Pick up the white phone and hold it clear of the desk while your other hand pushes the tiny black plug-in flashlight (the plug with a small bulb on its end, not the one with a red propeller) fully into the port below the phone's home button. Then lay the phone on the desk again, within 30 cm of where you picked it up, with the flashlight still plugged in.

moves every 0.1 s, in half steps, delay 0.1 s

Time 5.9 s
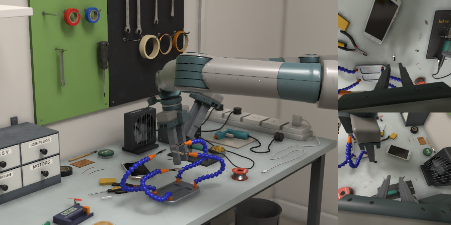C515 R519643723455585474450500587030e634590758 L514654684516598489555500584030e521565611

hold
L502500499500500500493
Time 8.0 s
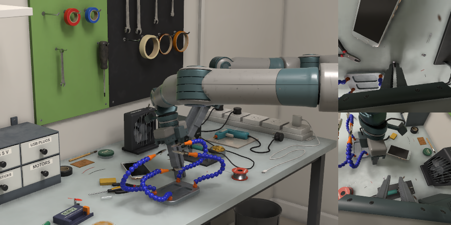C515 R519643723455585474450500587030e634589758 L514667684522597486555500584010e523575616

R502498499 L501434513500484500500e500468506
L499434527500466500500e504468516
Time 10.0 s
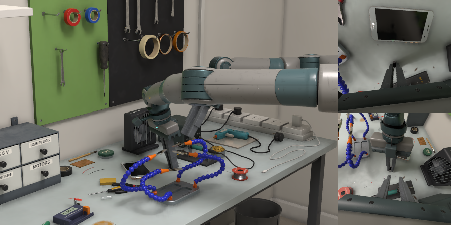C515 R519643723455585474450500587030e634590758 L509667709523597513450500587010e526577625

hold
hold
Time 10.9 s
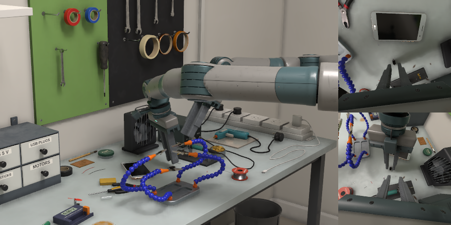C515 R519643723455585474450500587030e634590758 L507660709522597512458498591023e526572625

L459482482506572516540
L457490482505576518540
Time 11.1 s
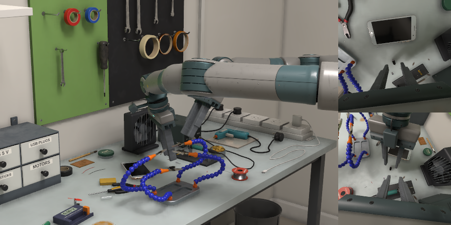C515 R519643723455585474450500587030e633590758 L505657708520597510470496595059e526571625

L455494481505578518532
L457494482505578518500e507504521
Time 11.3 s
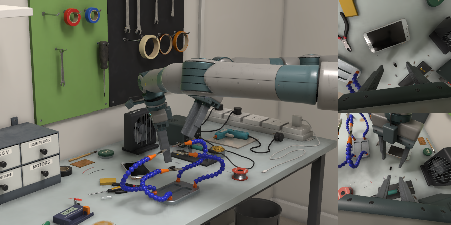C515 R519643723455585474450500587030e633590758 L501657707518598508490494599098e526572626

L455496481505578518500e506502514
L455494483505578518500e506504510
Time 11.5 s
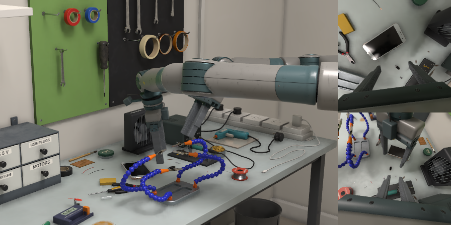C515 R519643723455585474450500587030e633590758 L497657705514599506518492598100e526571627

L455494483505578518500e504502509
L457496484506578516500
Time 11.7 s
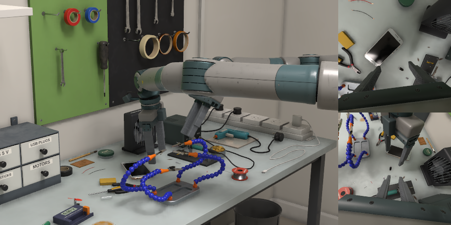C515 R519643723455585474450500587030e634589758 L494656704511599505534492594100e526571627

L454494485506578516500
L454494485508578517500
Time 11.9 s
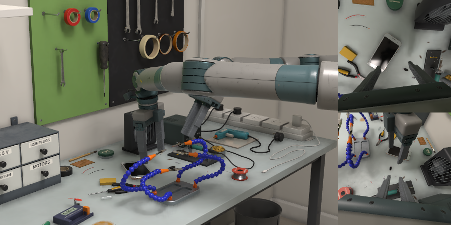C515 R519643723455585474450500587030e634589758 L490656703508600504553492584100e526571626

L456494486507576519500
L459494484505572518500
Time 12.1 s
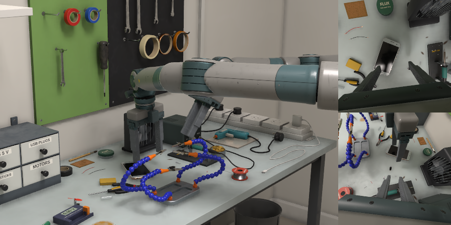C515 R519643723455585474450500587030e634589758 L485656702504600506574493567100e526572625

L464494488506564516500
L472494490503552511500e502500501
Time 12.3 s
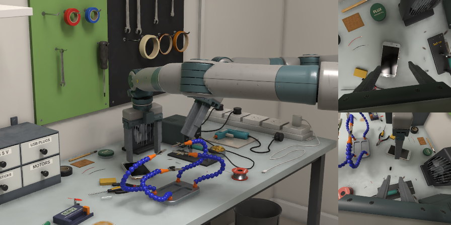C515 R519643723455585474450500587030e634589758 L483656701501600507584496555100e525572624

L481496493502534507500e503500503
L490496497501520504500e504500507
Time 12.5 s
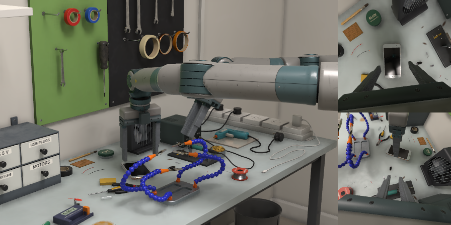C515 R519643723455585474450500587030e634589758 L480655700499600508592498540100e525572622

Re497504497 L498498499501508502500e504506507
hold
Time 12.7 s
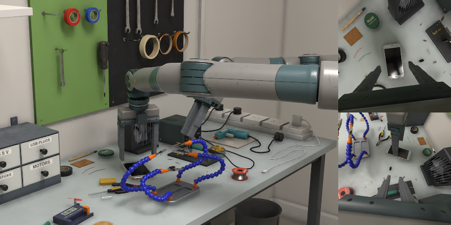C515 R519643723455585474450500587030e634590758 L478655700498600509594499534100e525571622

L502494499
hold
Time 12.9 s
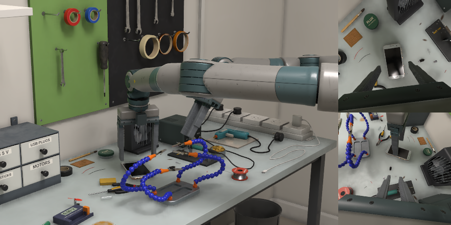C515 R519643723455585474450500587030e633589758 L478655700498600509595499532100e525571622

hold
L502514499499500502497
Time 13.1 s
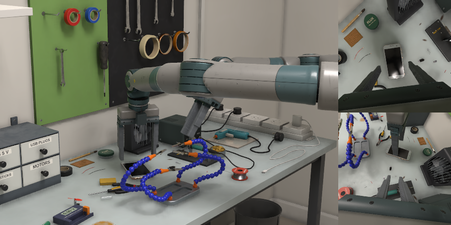C515 R519643723455585474450500587030e634589758 L478655699497600509595499532100e525571622

L502532499499500502497
L502550499
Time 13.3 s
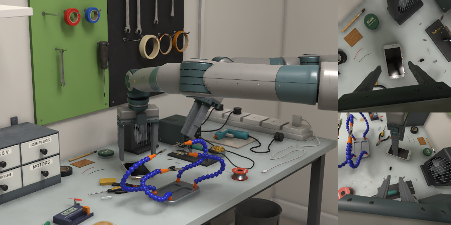C515 R519643723455585474450500587030e633589758 L478656699497600509595500532097e525571622

L502558501
L502554501
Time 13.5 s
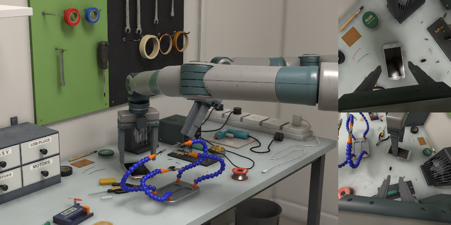C515 R519643723455585474450500587030e634589758 L478659699497600509595500532097e525574622

L502544499
L502526499
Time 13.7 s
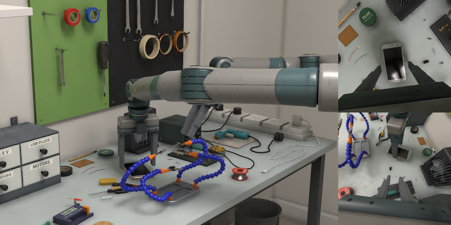C515 R519643723455585474450500587030e634589758 L478664699497600508595500532097e525577624

hold
hold
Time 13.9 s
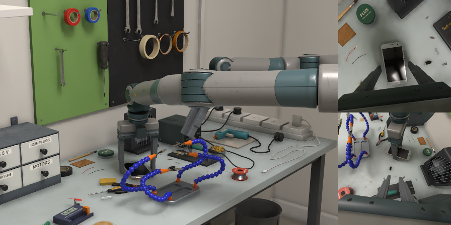C515 R519643723455585474450500587030e634589758 L478668699497600509595500532097e526579624

L504498501498500499488
hold
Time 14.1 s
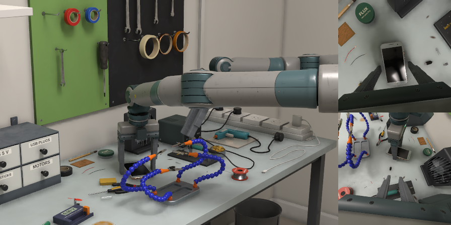C515 R519643723455585474450500587030e634589758 L478668699497600509595500532097e526579624

hold
L502498499
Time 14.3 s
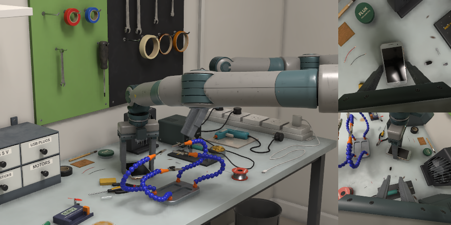C515 R519643723455585474450500587030e634589758 L478668700497600508595500532085e526579625

hold
L502498499501500502460
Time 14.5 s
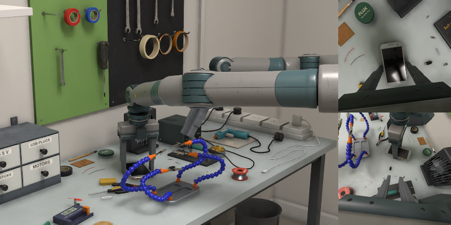C515 R519643723455585474450500587030e633589758 L478668700497600508595500532085e526579625

L502498499501500502460
L502498499502500501490
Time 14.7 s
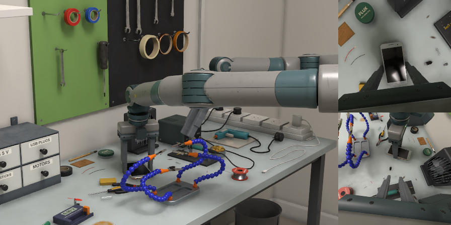C515 R519643723455585474450500587030e633589758 L478668700497600508595500532078e526579625

L502498499500500500490
L502498499500500500490
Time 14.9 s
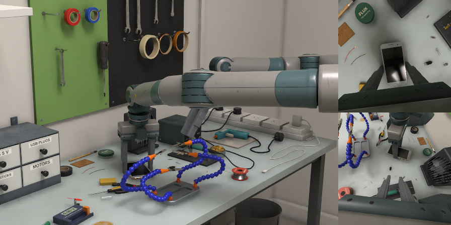C515 R519643723455585474450500587030e634589758 L478668700497600508595500532077e526579625

hold
hold
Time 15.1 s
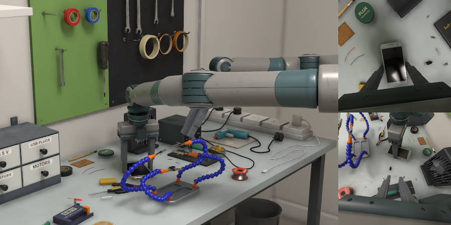C515 R519643723455585474450500587030e634589758 L478668699497600508595500532077e526579625

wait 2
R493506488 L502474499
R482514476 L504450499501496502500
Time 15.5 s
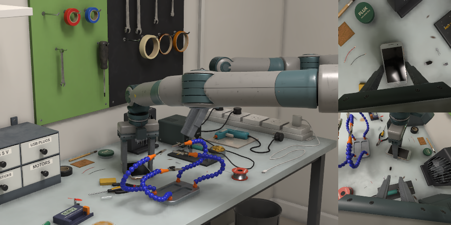C515 R519643723455585474450500587030e633589758 L478668699497600508595500532077e526579625

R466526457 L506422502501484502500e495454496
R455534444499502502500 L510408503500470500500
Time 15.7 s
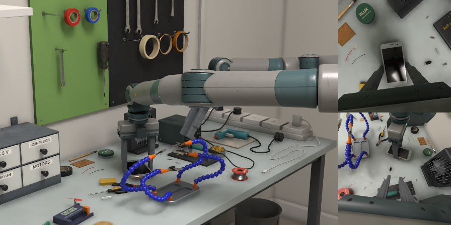C515 R518645721455585474450500586030e631590755 L478664700496600508594501533077e525576623

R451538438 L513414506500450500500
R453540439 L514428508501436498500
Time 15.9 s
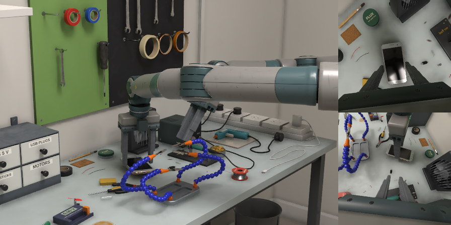C515 R514647717455585474450500587030e627591750 L478657700495600508591501542078e525571622

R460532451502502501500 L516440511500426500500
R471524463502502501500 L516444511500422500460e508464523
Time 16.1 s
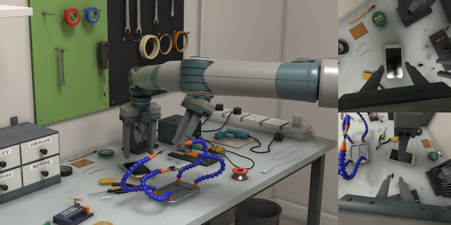C515 R511650713455585473450501587030e625592748 L479653700495600507585501553070e525569622

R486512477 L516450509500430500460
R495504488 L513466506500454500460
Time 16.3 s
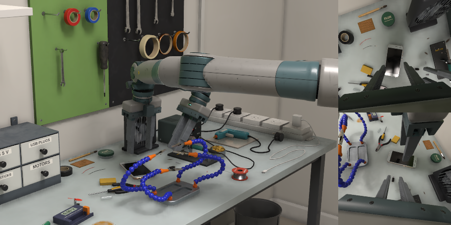C515 R507653709455585474451500587030e622593744 L480649701493600506572500570053e525566623

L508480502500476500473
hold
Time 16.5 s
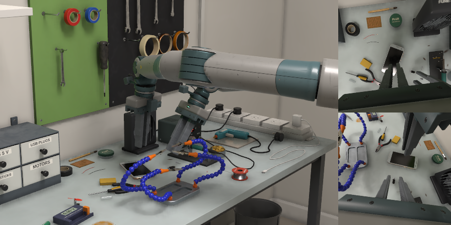C515 R506653708455585475451500587030e621594743 L481645702492600505558501582000e525563624

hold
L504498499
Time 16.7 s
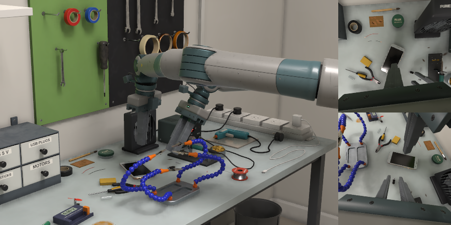C515 R506653708454585475451500587030e621594743 L481644702492600505556501583000e525563624

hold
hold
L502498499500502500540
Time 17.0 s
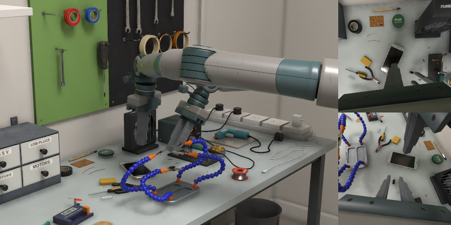C515 R506653708454585475451500587030e621594743 L481645702492600505556501583000e525563624

L501508498500512500540
L499520496500524500540
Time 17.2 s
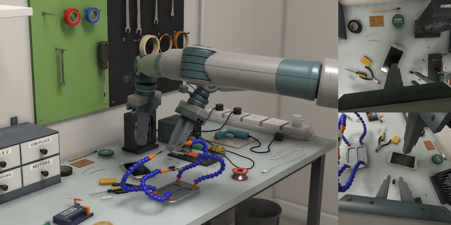C515 R506653708454585475451500587030e621594743 L481644702492600505556500583000e525563624

L495536495500542500540
L492546492500554500540
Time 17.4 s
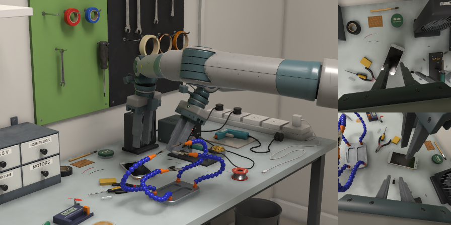C515 R506653708454585475451500587030e621594743 L481646702493600505560500580040e525564623

L490556491500564500529
L490562491500566500500
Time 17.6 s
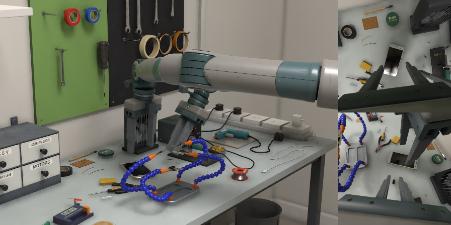C515 R506653708454585475451500587030e621594743 L480649701494600506570500571080e525566623

L492568492500556500500
L496572493500542500500e510554517
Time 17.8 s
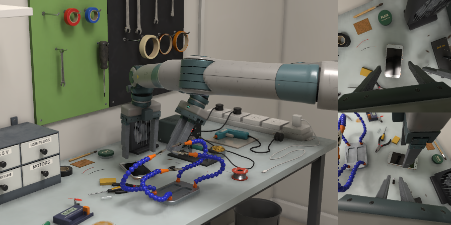C515 R506653708454585475451500587030e621594743 L479656701495600507584500554099e525572623

L499568496e511548520
L502554499501512502486e507538519
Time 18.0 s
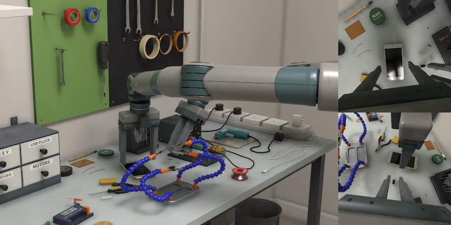C515 R506653708454585475451500587030e621594743 L478660700496600507589500545099e525574624

L502534499e506526514
Le505514512
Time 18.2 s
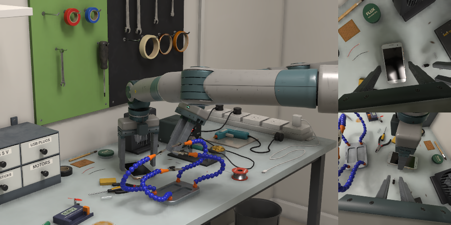C515 R506654708454585475451500587030e621595743 L478666700497600508591500541090e526577625

hold
L502500499500500500460
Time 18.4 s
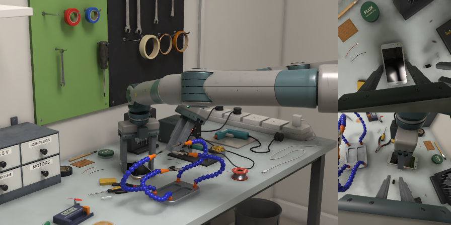C515 R506653708454585475451500587030e621594743 L478668700496600508591500541085e526578625

L504498501500500500460
L504496501500500500490
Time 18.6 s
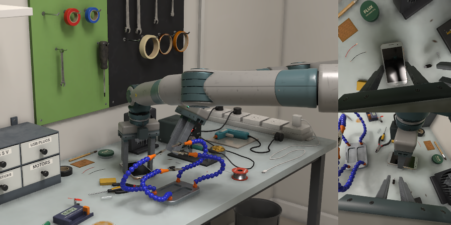C515 R506653708454585475451500587030e621594743 L478668700496600508591500541077e526578625

L504498499500500500490
L504496499500500500490
hold
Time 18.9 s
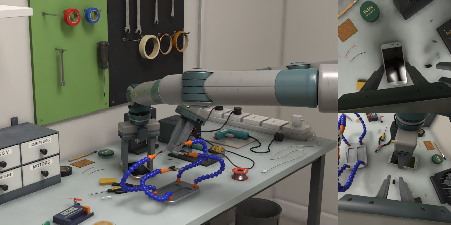C515 R506653708454585475451500587030e621594743 L478668700496600508591500541077e526578625

hold
L502474499
R504496501500498500500 L502448501500498500500
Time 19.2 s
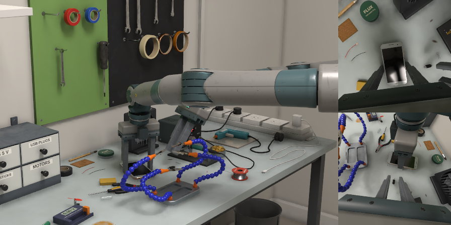C515 R506653708454585475451500587030e621594743 L478668700496600508591500541077e526578625

L502416507500486500500
L503396513500472500500
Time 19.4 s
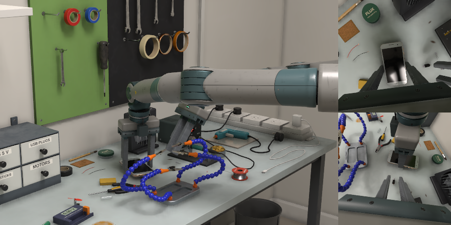C515 R506653708455585474451500587030e621594743 L478664700496600508591500541077e526577624

L502392521500452500500
L502398530500436500500e519448545
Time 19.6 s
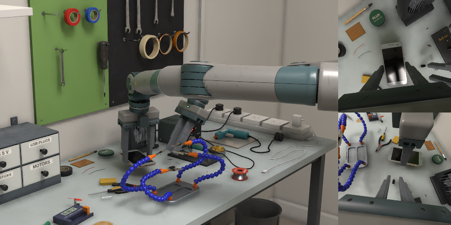C515 R506653708455585474450500587030e621594743 L478656701496600508587500549077e525573624

R502498499 L501406534500428500500
L502412532500428500500
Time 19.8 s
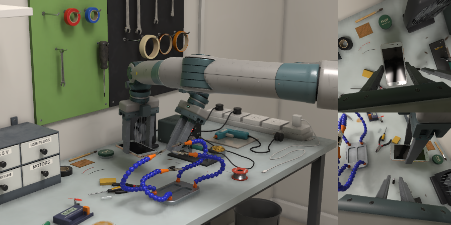C515 R506653708455585474450500587030e621594743 L478648703494600507577500563077e526569626

L503428526500440500500
L503444518500456500500
